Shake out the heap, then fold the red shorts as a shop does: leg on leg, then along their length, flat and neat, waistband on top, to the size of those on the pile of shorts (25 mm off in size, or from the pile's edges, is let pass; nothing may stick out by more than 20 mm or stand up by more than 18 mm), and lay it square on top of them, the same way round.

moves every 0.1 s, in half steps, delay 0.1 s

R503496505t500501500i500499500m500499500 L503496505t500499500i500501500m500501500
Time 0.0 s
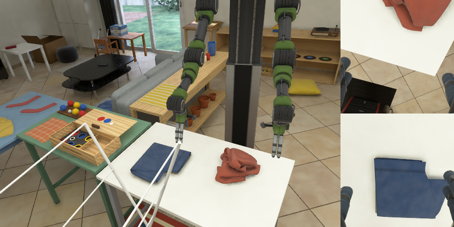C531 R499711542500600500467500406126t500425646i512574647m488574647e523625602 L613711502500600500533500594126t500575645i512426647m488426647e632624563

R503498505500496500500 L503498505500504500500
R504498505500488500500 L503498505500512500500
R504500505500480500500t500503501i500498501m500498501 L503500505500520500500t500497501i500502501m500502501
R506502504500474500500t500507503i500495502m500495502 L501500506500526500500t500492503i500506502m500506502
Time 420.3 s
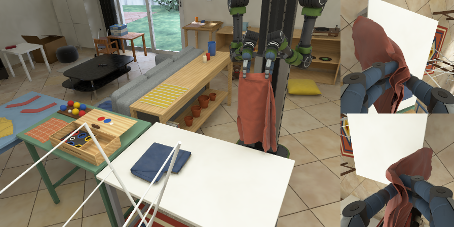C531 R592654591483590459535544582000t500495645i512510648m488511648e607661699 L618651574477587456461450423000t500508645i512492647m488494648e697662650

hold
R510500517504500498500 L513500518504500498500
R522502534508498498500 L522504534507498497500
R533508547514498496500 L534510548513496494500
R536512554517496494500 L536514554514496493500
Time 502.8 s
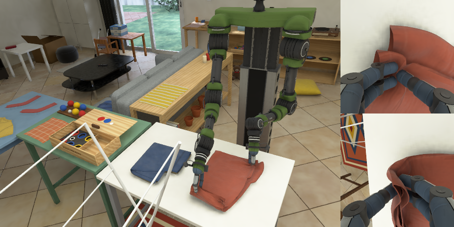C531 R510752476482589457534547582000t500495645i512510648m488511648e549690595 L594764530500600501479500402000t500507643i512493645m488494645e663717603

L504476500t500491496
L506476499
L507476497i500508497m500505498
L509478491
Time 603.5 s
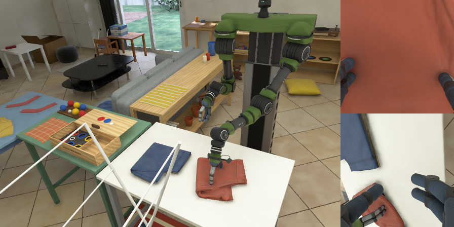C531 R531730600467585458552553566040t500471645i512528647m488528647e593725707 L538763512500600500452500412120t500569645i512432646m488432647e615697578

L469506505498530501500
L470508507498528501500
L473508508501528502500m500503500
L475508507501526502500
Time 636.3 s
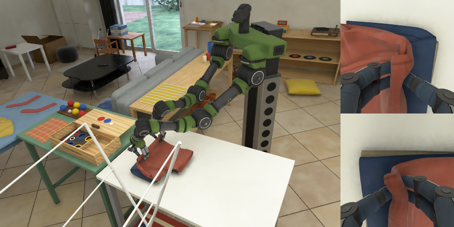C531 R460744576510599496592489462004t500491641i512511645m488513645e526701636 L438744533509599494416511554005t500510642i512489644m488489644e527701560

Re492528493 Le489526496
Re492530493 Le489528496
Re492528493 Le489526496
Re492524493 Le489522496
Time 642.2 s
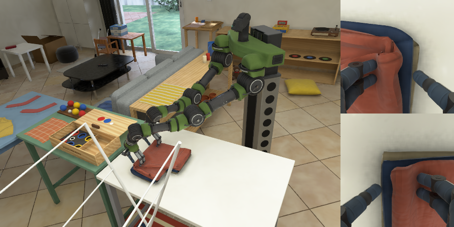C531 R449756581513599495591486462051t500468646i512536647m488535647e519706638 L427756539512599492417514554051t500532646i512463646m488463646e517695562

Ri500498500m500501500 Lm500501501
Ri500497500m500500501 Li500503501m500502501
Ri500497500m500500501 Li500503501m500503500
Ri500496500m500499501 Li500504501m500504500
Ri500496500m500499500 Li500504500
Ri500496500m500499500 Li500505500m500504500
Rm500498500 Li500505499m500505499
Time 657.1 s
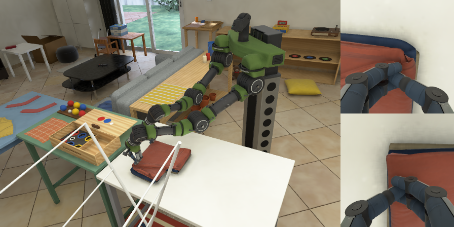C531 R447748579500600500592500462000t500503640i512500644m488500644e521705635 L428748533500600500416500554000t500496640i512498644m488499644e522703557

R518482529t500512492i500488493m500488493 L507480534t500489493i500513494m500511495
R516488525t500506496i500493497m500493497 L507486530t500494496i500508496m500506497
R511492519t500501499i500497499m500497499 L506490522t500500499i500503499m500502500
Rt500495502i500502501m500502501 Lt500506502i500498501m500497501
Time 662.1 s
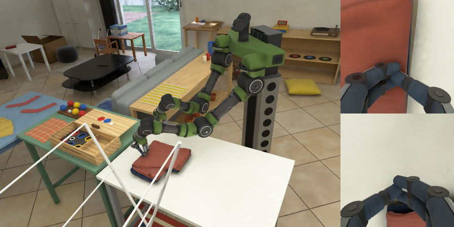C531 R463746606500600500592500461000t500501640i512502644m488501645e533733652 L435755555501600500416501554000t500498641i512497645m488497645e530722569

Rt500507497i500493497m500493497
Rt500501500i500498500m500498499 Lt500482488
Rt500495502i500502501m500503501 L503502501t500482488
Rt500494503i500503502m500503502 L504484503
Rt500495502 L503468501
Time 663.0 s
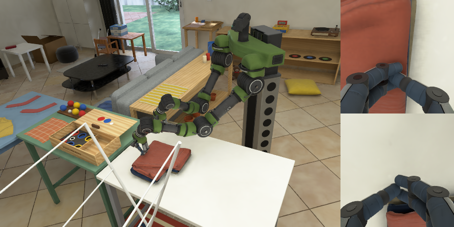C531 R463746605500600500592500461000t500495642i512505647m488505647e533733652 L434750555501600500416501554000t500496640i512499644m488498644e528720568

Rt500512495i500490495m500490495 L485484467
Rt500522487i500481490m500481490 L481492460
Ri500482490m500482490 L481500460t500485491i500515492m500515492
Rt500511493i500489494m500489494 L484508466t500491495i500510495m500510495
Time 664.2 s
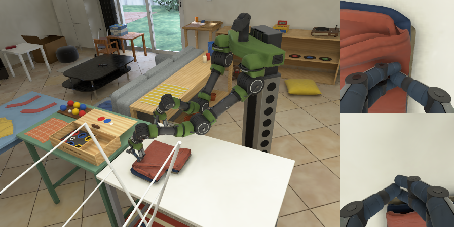C531 R463746606500600500592500461000t500495643i512505647m488505647e533733652 L429756545501600500416500554000t500497640i512498644m488497644e525713564

Rt500512494i500490495m500490495 Lt500482488
Rt500521487i500482490m500482490
Rt500520487 Li500517491
Rt500511493i500489494m500489494 Lm500517491
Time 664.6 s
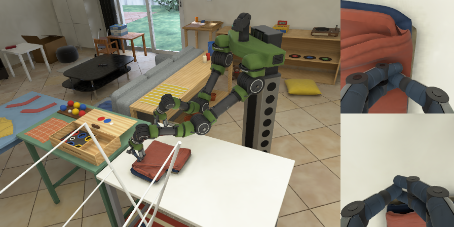C531 R463746606500600500592500461000t500499641i512503645m488503645e533733652 L430756545501600500416500554000t500496640i512499644m488498644e525713564

Rt500504498i500495498m500495498
Rt500498501i500500501m500500501
Rt500494503i500504502m500504502
hold
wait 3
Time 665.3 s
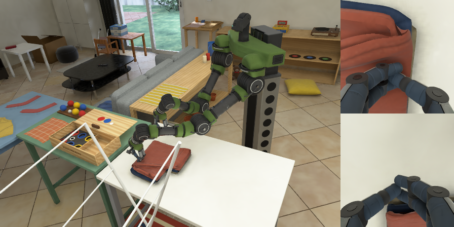C531 R463746606500600500592500461000t500495643i512506647m488506647e533733652 L430756545501600500416500554000t500496640i512499644m488499644e525713564

R500500500t500506497i500495498m500495498
Rt500517490i500486492m500486492
Rt500523484i500480488m500479488
Rt500515491i500486493m500486493
Rt500506497i500493497m500493497
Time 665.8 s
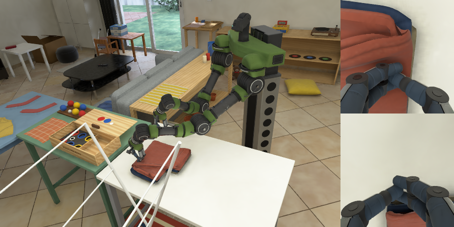C531 R463746605500600500592500461000t500501639i512502644m488502644e533732652 L430756545501600500416500554000t500496640i512499644m488499644e525713564

Rt500500501i500498500m500498500
Rt500495503i500503502m500503502
Rt500494503i500503502m500504502 L502490504
Ri500503501m500503501 L502472504499502503500
L501460502
R502498504 L500454500
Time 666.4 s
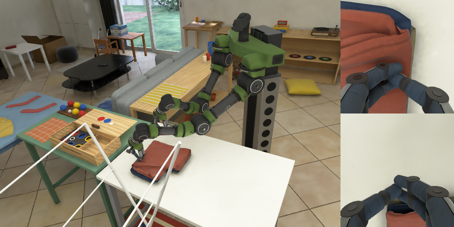C531 R463746605500600500592500461000t500496642i512505647m488505647e533733652 L429753545500600500416500554000t500496640i512499644m488498644e525713564

L496456491500500500500
Rt500506497i500494497m500494497 L492464482
Rt500517490i500485492m500485492 L485476472
Rt500524484i500479488m500479488 L481486465
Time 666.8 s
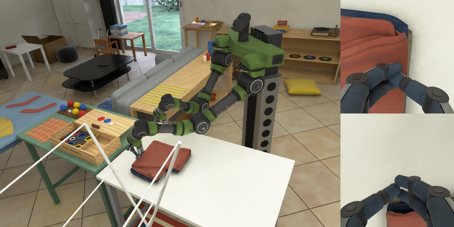C531 R463746605500600500592500461000t500498641i512503645m488503645e533733652 L428748543500600500416500554000t500496640i512499644m488499644e523708562

Rt500516491i500486493m500486493 L480498463t500483489
Rt500507497i500493497m500493497 L480504463t500489493i500512494m500512494
Rt500501500i500498499m500498499 L486514471t500494497i500507497m500507497
Rt500495503i500503502m500503502 L491520480t500500499i500502499m500502499
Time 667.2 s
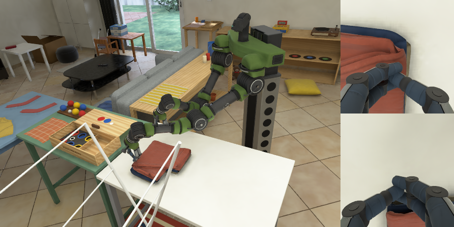C531 R463746605500600500592500461000t500500640i512502645m488502645e533733652 L425748537500600500416500554000t500496640i512498644m488498644e521702559

Rt500494503i500503502m500503502 L496530491t500506502i500498501m500498501
L499538498t500507503i500497502m500497502
Rm500502500 L501536502t500503503i500498501m500498501
Rt500496501 L504528503t500492497i500508496m500508496
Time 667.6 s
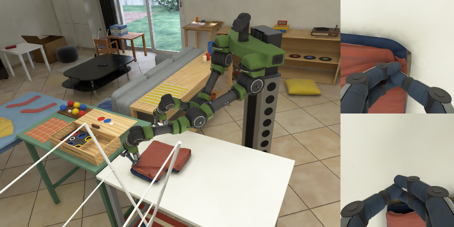C531 R463746605500600500592500461000t500498642i512504647m488504647e533733652 L424753535500600500416500554000t500499641i512496646m488496646e519697558

Ri500501500 L504516503t500483489i500516490m500516490
Lt500480486i500519488m500519488
Rt500501500i500500499m500498499 Lt500482487i500518489
Rt500512494i500490495m500489495 Li500517491m500517491
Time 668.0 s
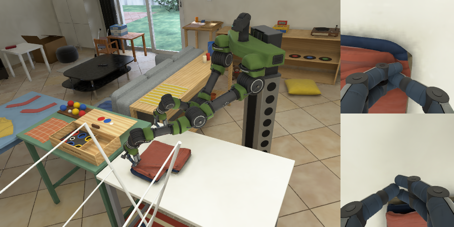C531 R463746605500600500592500461000t500495642i512505647m488506646e533733652 L423756535500600500416500554000t500496640i512499644m488499644e519696557

Rt500522487i500482490m500481490 Lt500482489i500517491m500517491
hold
Rt500511494i500489495m500489495
Rt500504498i500495498m500495498 L505506502
Rt500498501i500500501m500499500 L505510502
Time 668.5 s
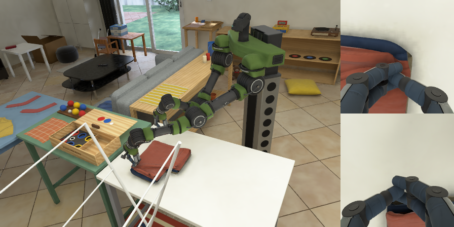C531 R463746605500600500592500461000t500500640i512502645m488502645e533733652 L423756535500600500416500554000t500495640i512499644m488498644e519696557

Rt500494503i500503502m500503502 L505512502
Rm500503501 L504512505
L504514505
hold
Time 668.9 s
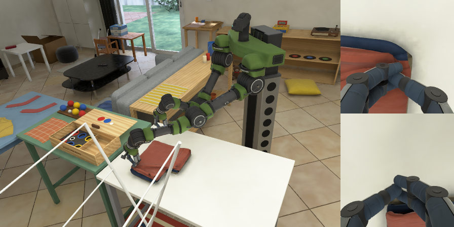C531 R463746606500600500592500461000t500497642i512504647m488504646e533733652 L423756535500600500416500554000t500495640i512499644m488499644e519695557

Ri500501500 L505514502
L505516502
hold
Rt500501500i500499500m500498500
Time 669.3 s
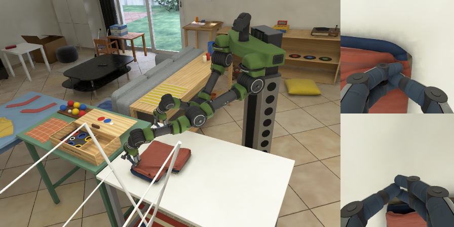C531 R463746606500600500592500461000t500495643i512505647m488505647e533733652 L423756535500600500416500554000t500495640i512499644m488499643e519695557

Rt500511494i500490495m500490495 L506516504
Rt500521487i500482490m500482490
Rt500520487i500483490m500483490
Rt500511493i500490494m500489494 L506518504
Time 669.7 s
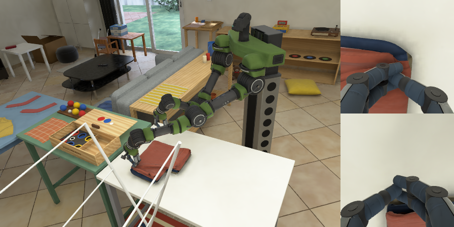C531 R463746606500600500592500461000t500500640i512501645m488502645e533733652 L423757535499600500416499554000t500495640i512499644m488499643e519695557

Rt500504498i500495498m500495498
Rt500498501i500500501m500500501
Rt500494503i500504502m500503502
Rm500503501
hold
L506516504
hold
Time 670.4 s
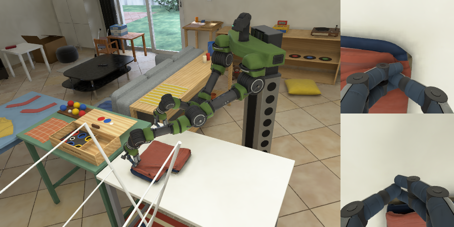C531 R463746606500600500592500461000t500495643i512505647m488506647e533732652 L423757535499600500416499554000t500495640i512499644m488499643e519694557

Rt500505497i500495498m500494498
Rt500516490i500486492m500485492
Rt500523484i500480488m500480488
Rt500516491i500486493m500486493
Rt500507497i500493497m500493497
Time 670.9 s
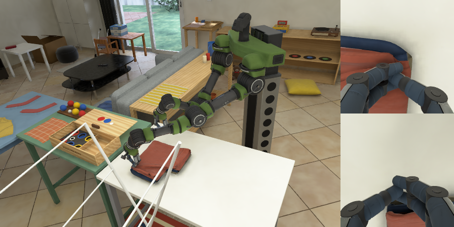C531 R463746606500600500592500461000t500500639i512501644m488501644e533732652 L423757535499600500416499554000t500495640i512499644m488499643e519695557

Rt500500501i500498500m500498500
R498498501t500495503i500503502m500503502 L506508504
R498492501t500494503i500504502m500504502 L506494504
R498486501 L506478504
R501482502 L505460502
R504476503 L506448504
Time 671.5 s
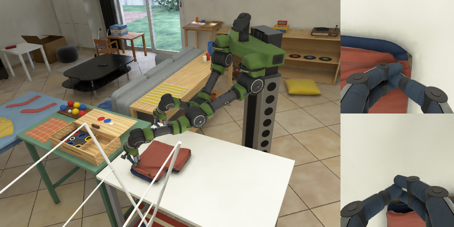C531 R463746605500600500592500461000t500498641i512504647m488504646e532732652 L423756535500600500416500554000t500495640i512499644m488499644e519696557

R504474503 L506442504
R504472503t500505497i500495497m500495497 L509446500t500483488
R502474504t500516490i500486492m500486492 L512452497
R501474502t500523484i500480488m500480488 L522458490
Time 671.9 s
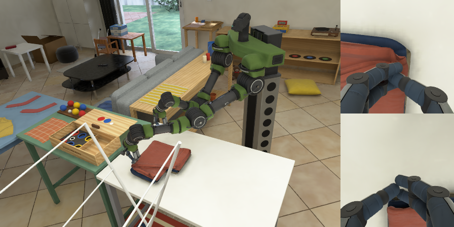C531 R463742605500600500592500461000t500495642i512505647m488505647e532731651 L424748535500600500416500554000t500495640i512499644m488499644e519697558

R501474502t500515491i500486493m500486493 L532460483
R501474502t500506497i500493497m500493497 L543464473t500484489
R504474503t500500501i500498500m500498500 L553466467
R504476503t500494503i500503502m500503502 L563470460i500516491m500516491
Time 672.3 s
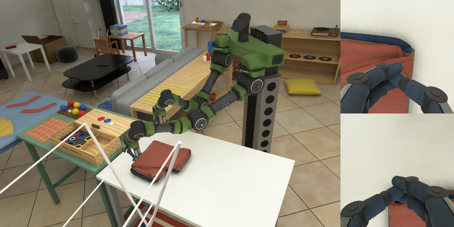C531 R463738605500600500592500461000t500500639i512502645m488502645e530729649 L428742532500600500416500554000t500495640i512499644m488499644e522702556

R503478501t500494503i500504502m500504502 L571474454t500490493i500511494m500511494
R506482499 L576476449t500495496i500507497m500507497
R510484498 L579480448t500501499i500502499m500502499
R515486495 L579486448t500506502i500497501m500497501
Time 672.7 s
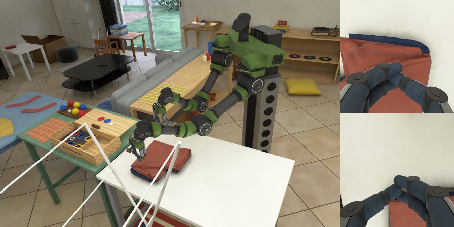C531 R463735605500600500592500461000t500496641i512505647m488505647e530728648 L438738524500600500416500554000t500497640i512498645m488498645e528709552

R516486492498498501500t500499500i500499500m500499500 L577488448499500498500t500507503i500496502m500496502
R516488492t500511494i500490495m500490495 L571492454
R514490493t500521488i500481490m500482490 L562494458i500497501m500497501
R511494495t500523486i500480489m500481489 L546496470t500506502m500497501
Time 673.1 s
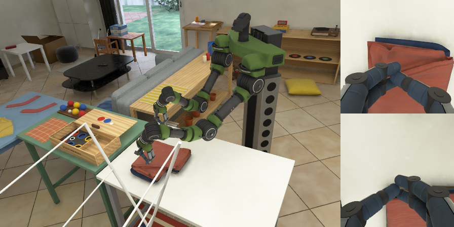C531 R465733604500600500592500462000t500498641i512503646m488503646e530728647 L450736516500600500416500554000t500499641i512496646m488496646e534714548

R508496498t500514492i500487493m500487493 Li500497501
Rt500506497i500493497m500493497 Lt500506502
Rt500501500i500498499m500498499
Rt500495503i500503502m500503502 L504498503t500506502i500496501m500496501
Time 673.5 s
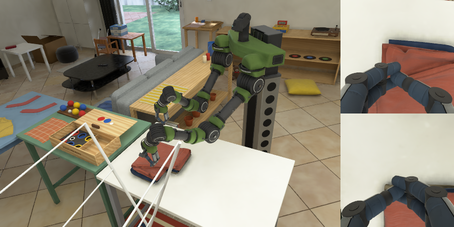C531 R466732603500600500592500462000t500500640i512502645m488502645e531728647 L454736513500600500416500554000t500500640i512496646m488496646e535715547

Rt500494503i500504502m500504502
Rt500494502i500503501 Lt500506503
L501502502t500506503
Rm500501500 L496508502m500497501
Rt500499500i500499499m500499499 L493514503t500502500i500499500m500500501
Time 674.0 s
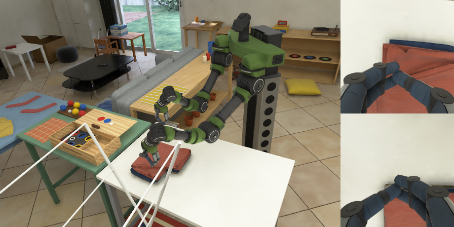C531 R466732603500600500592500462000t500495642i512505647m488506647e531728647 L454736513501600500416501554000t500504642i512493646m488493646e535715547

Rt500512494i500490495m500489495 L489520505t500489494i500510496m500510496
Rt500522488i500482490m500481490 L488526503t500478487i500518490m500519490
Rt500523486i500481489m500480489 L488530503t500478486i500520489m500519488
Rt500514492i500487493m500487493 L488534503t500487493i500512494m500512494
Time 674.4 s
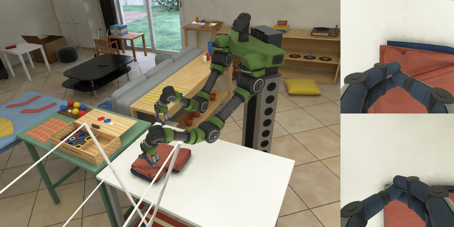C531 R466732603500600500592500462000t500499640i512502645m488502645e531728647 L453739513501600500416501554000t500499639i512497645m488497645e535715547

Rt500507496i500493496m500493496 L491536504501500502500t500494497i500507497m500506497
Rt500501500i500498500m500498499 L495538504t500500501i500502500m500501500
Rt500495503i500503502m500503502 L499538503t500506503i500497502m500496502
Rt500494503i500503502m500503502 L501538502t500507503i500496502m500496502
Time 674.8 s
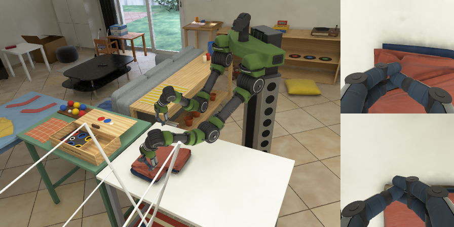C531 R466732603500600500592500462000t500500640i512503646m488502645e531728647 L451746513500600500416500554000t500499640i512496645m488496645e535717548

Rt500494502 L501536502
Rm500502500 L502536504
L502534504t500495498i500505498m500505498
Rt500498501m500501500 L502530504t500483491i500514493m500514493
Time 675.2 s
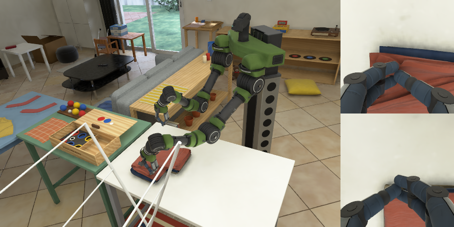C531 R466732603500600500592500462000t500495642i512505647m488505647e531728647 L451752513500600500416500554000t500505642i512493647m488493647e536718549

Rt500506497i500495497m500494497 L501524502t500475485i500521488m500521488
Rt500517491i500486493m500485493
Rt500523485i500480488m500480488 L504508503t500481488
Rt500515491i500486493m500486493
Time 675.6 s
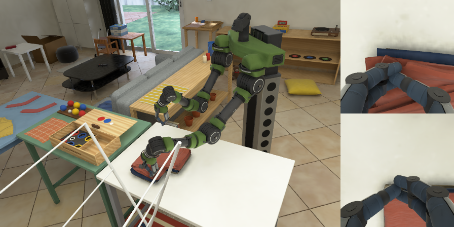C531 R466732603500600500592500462000t500499640i512502645m488502645e531728647 L451756513500600500416500554000t500497639i512498644m488498644e537719549

Rt500507496i500493496m500493496 Li500518490
Rt500501500i500498499m500498499 L501498502m500518490
Rt500495503i500503502m500503502
Rt500494503i500504502m500503502 Lt500482489
Rm500503501
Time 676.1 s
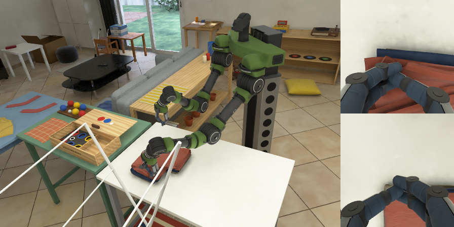C531 R466732603500600500592500462000t500498641i512504646m488504646e531728647 L451756513500600500416500554000t500496640i512498645m488498644e537719549

L502502504
L502504504t500482488
L502508504
Rt500505497i500494497m500494497 L501508502
Rt500516491i500485493m500485493 L501508502
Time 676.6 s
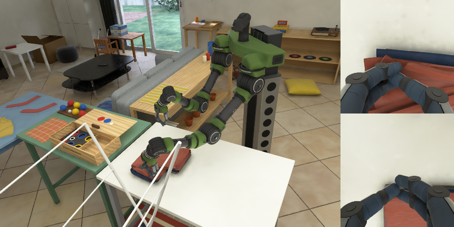C531 R467732603500600500592500462000t500495642i512506647m488506647e531728647 L451756513500600500416500554000t500496640i512498645m488498644e537719549

Rt500523485i500480489m500480489 L501508502
Rt500516491i500486493m500486493 L501510502
Rt500507496i500493496m500493496
Rt500501500i500498499m500498499
Rt500495503i500503502m500503502
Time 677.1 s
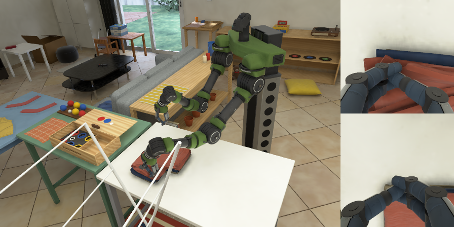C531 R467732603500600500592500462000t500500640i512502645m488502645e531728647 L451757513500600500416500554000t500496640i512498644m488498644e537719549

Rt500494503i500504502m500504502
hold
hold
Ri500501500
Rt500499500i500499500m500499500 L502508504
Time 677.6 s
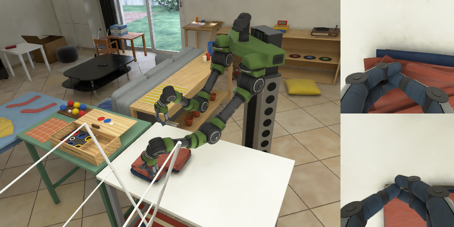C531 R467732603500600500592500462000t500494643i512505647m488505647e531728647 L451757513500600500416500554000t500496640i512498644m488498644e537719549

Rt500511494i500490495m500490495
Rt500521487i500481490m500481490
Rt500523485i500480488m500481488
Rt500514492i500487493m500487493
Rt500506497i500493497m500493497
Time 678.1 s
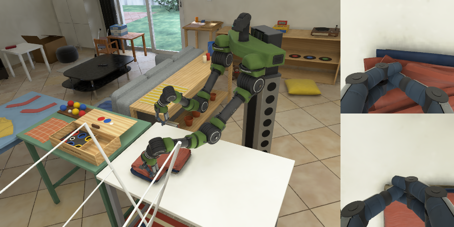C531 R467732603500600500592500462000t500501639i512500644m488500644e531728647 L451757513500600500416500554000t500496640i512498644m488498644e537719549

Rt500501500i500498499m500499500
Rt500495503i500503502m500503502
Rt500494503i500504502m500504502 L501498502
Ri500503501 L501494502
L501488502
L502474504
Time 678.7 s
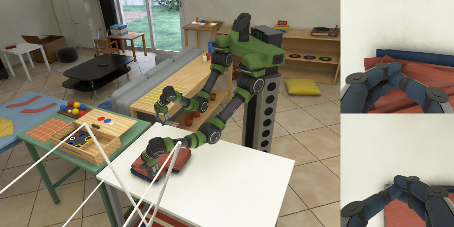C531 R466732603500600500592500462000t500497641i512504647m488504647e531728647 L450756513500600500416500554000t500496640i512498645m488498644e537719549

L504460503
L504448503
Rt500506497i500494497m500494497 L504442503
Rt500517491i500485492m500485492 L507444501
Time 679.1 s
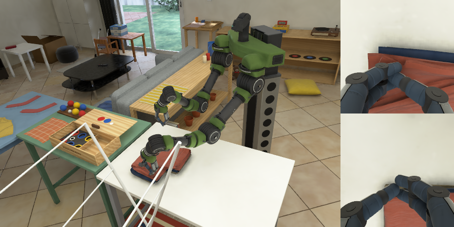C531 R466732603500600500592500462000t500495643i512505647m488505647e531728647 L451751513500600500416500554000t500496640i512498645m488498644e536718549

Rt500524485i500479488m500480488 L513446499
Rt500516490i500486492m500486492 L523450493
Rt500507496i500492496m500493496 L535452490
Rt500501499i500498499m500498499 L549456486
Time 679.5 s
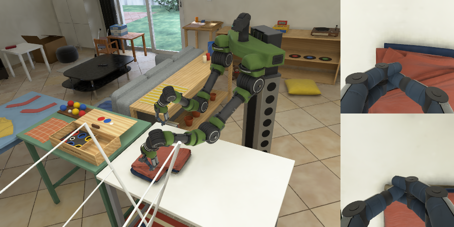C531 R466732603500600500592500462000t500501640i512501645m488501645e531728647 L453742512500600500416500554000t500496640i512498645m488498644e536717547

Rt500495503i500503502m500503502 L558462482t500486491i500516492m500516492
Rt500494503i500503502m500503502 L564468481t500491495i500511495m500511495
L565472478499500498500t500497498i500506497m500506497
L561478480t500503501i500501499m500501499
